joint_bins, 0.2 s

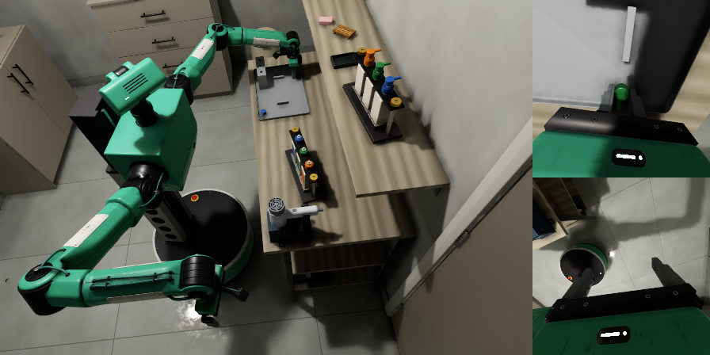R joints 18 116 -8 105 117 -95 10, 403 -564 331, 0 0 -100, 0 -100 0, 110. L joints 83 81 -98 70 -85 76 -4, 504 731 18, 0 -1 -100, -12 99 -1, 25. Torso joints 529. Base. Camera 650 -773 1250, -15 55 -82, 99 11 -10

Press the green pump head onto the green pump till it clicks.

128 128 128 128 128 128 128 255 128 128 128 128 128 128 128 37 128 128 128 128
